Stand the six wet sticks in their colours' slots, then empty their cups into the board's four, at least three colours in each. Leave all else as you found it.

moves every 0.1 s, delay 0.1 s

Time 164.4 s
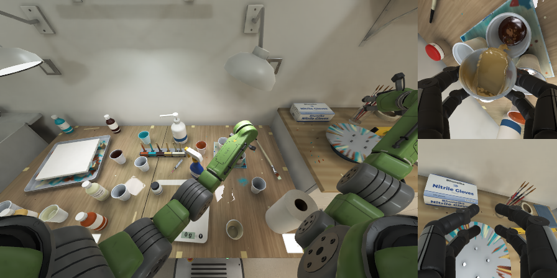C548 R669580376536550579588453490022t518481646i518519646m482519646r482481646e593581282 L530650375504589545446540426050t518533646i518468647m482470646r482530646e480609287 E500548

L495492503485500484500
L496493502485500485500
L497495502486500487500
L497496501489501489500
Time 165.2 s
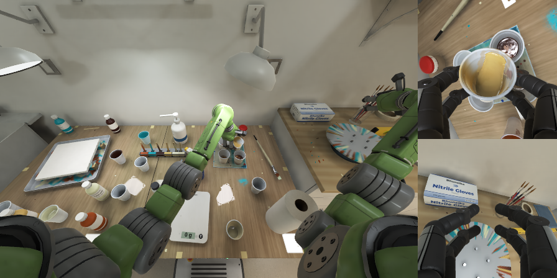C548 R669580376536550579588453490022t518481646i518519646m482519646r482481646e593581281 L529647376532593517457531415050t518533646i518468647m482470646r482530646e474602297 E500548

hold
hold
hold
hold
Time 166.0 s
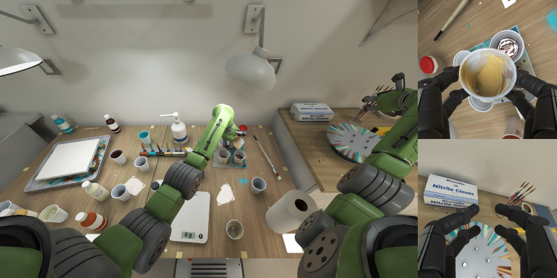C548 R669580376536550579588453490022t518481646i518519646m482519646r482481646e593581282 L529647376532593518457531415050t518533646i518468647m482470646r482530646e474602297 E500548

hold
hold
hold
hold
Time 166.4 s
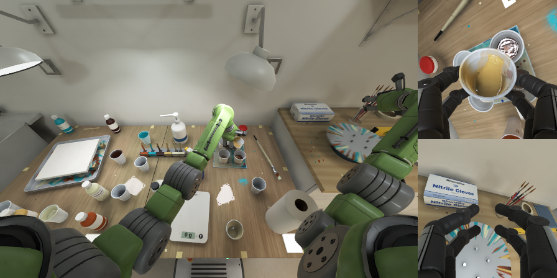C548 R669580376536550579588453490022t518481646i518519646m482519646r482481646e593581282 L529647376532593518457531415050t518533646i518468647m482470646r482530646e474602297 E500548

L487497500
L474496501499500500500
L463497502
L458499502501500501500
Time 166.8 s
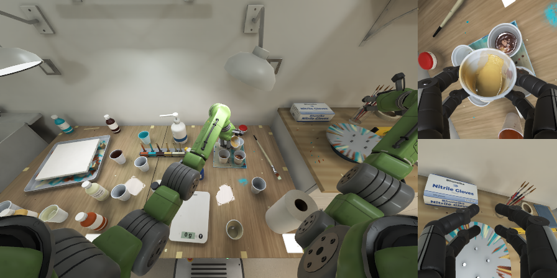C548 R669580376536550579588453490022t518481646i518519646m482519646r482481646e593581282 L520647377532593517457530415050t518533646i518468647m482470646r482530646e469603296 E500548

L462501501504500504500
L471503500506499507500
L483503498508500509500
L493503497509500510500
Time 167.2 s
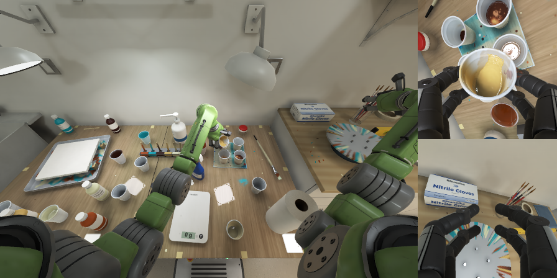C548 R670580376536550579588453490022t518481646i518519646m482519646r482481646e594581282 L507648377524594525455534417050t518533646i518468647m482470646r482530646e465608292 E500548

L499503497511500511500
L501503497512500512500
L502504496512500512500
L503504495512500512500
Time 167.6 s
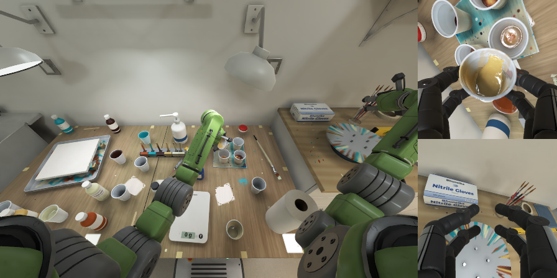C548 R669580376536550579588453490022t518481646i518519646m482519646r482481646e593581282 L507650377508591540448538424050t518533646i518468647m482470646r482530646e468613285 E500548

L503505495512500512500
L503505495512500511500
L503503495511500511500
L504500495512500512500
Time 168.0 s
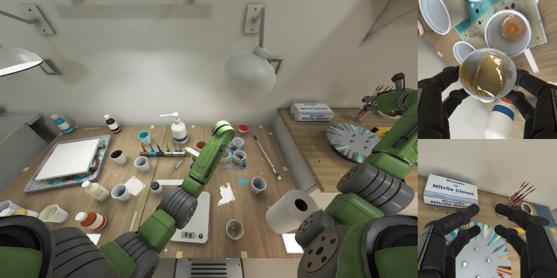C548 R669580376536550579588453490022t518481646i518519646m482519646r482481646e593581282 L508652376495584554442541430050t518533646i518468647m482470646r482530646e471618279 E500548

L504498494512500512500
L504497494512500512500
L504495494512500511500
L504497494512499511500
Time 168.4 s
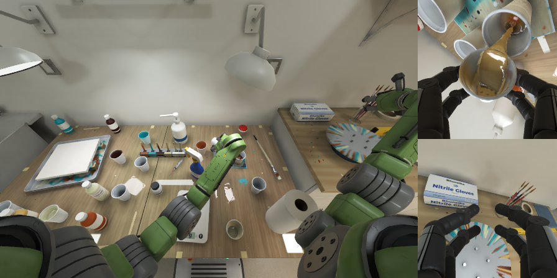C548 R669580376536550579588453490022t518481646i518519646m482519646r482481646e593581282 L510650375481572567434542437050t518533646i518468647m482470646r482530646e473622273 E500548

L504497494512499512500
L504497494512500512500
L504498493512500512500
L504499493512500512500
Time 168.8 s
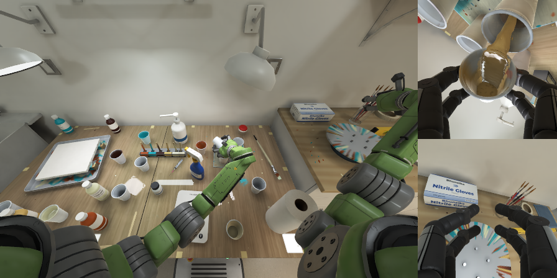C548 R669580377536550579588453490022t518481646i518519646m482519646r482481646e593581282 L512649372468552579427540445049t518533646i518468647m482470646r482530646e476625269 E500548

L504499493512500512500
L504498494511500511500
L504499495509500508500
L502499496506500506500
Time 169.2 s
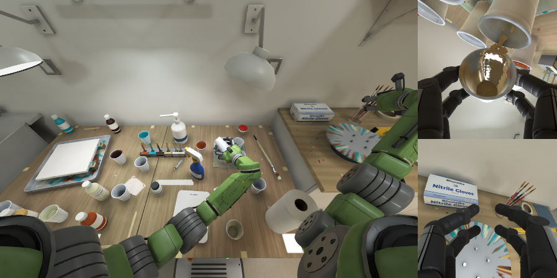C548 R669580377536550579588453490022t518481646i518519646m482519646r482481646e593581282 L514648370462533586421536451049t518533646i518468647m482470646r482530646e478627267 E500548

L500500498503500503500
hold
L499499499
hold
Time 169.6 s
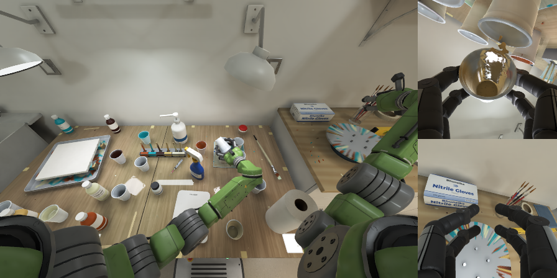C548 R669580377536550579588453490022t518481646i518519646m482519646r482481646e593581282 L514648370461530587420535452049t518533646i518468647m482470646r482530646e479627267 E500548

hold
hold
hold
hold
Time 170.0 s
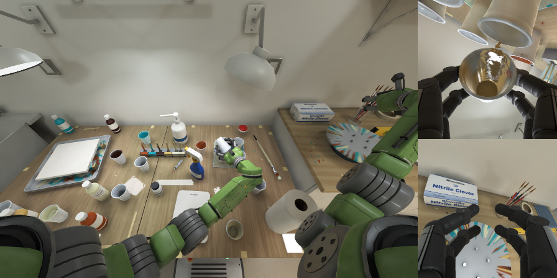C548 R669580377536550579588453490022t518481646i518519646m482519646r482481646e593581282 L514648370461530587420535452049t518533646i518468647m482470646r482530646e478627267 E500548

hold
hold
hold
hold
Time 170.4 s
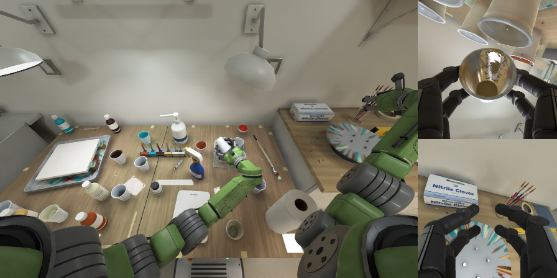C548 R669580377536550579588453490022t518481646i518519646m482519646r482481646e593581282 L514648370461530587420535452049t518533646i518468647m482470646r482530646e478627267 E500548

hold
hold
hold
hold
